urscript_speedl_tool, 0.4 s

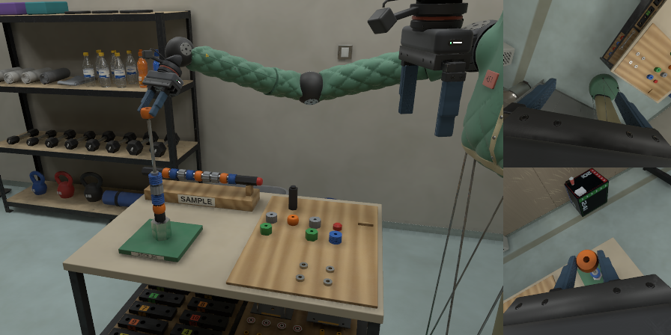R -303 287 1173, -41 71 -57, -82 -1 58, 38. L 245 160 589, 0 100 0, -7 0 100, 110. Base. Camera 1503, -1 37 93, 100 2 0

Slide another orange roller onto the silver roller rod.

speedl(in_tool([-0.056, -0.002, 0.054, 0.00, 0.00, 0.00]), a=5) # right
rq_move(194) # right
speedl(in_tool([-0.003, -0.001, -0.001, 0.00, 0.00, 0.00]), a=5) # left
rq_move(0) # left
set_base([0.000, 0.000, 0.000])
